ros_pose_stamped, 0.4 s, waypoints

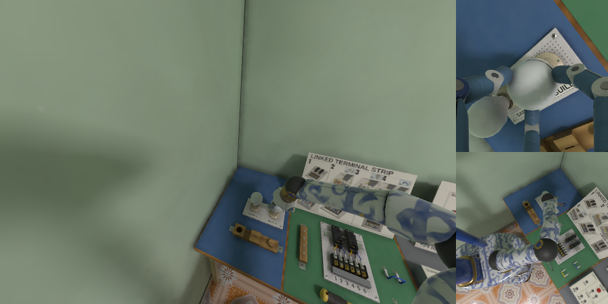R 493 289 101, 32 21 -92, -78 -50 -39, 48, tips 0 -32 146, 28 16 146, -28 16 146. Base. Camera 8 205 724, 63 50 -59, 62 -78 0
pose: {position: {x: 0.4930, y: 0.2889, z: 0.1011}, orientation: {x: -0.860, y: 0.470, z: -0.092, w: 0.175}}
gripper: {position: 0.0484}
thumb: {thumb_x: 0.0000, thumb_y: -0.0318, thumb_z: 0.1462}
index: {index_x: 0.0283, index_y: 0.0157, index_z: 0.1460}
middle: {middle_x: -0.0282, middle_y: 0.0162, middle_z: 0.1459}
base: {forward: 0.0000, left: 0.0000, turn_left: 0.000}

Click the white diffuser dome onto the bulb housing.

pose: {position: {x: 0.4926, y: 0.2888, z: 0.0916}, orientation: {x: -0.860, y: 0.471, z: -0.092, w: 0.173}}
gripper: {position: 0.0335}
thumb: {thumb_x: 0.0000, thumb_y: -0.0156, thumb_z: 0.1403}
index: {index_x: 0.0074, index_y: 0.0037, index_z: 0.1371}
middle: {middle_x: -0.0078, middle_y: 0.0042, middle_z: 0.1371}
base: {forward: 0.0001, left: 0.0000, turn_left: 0.000}
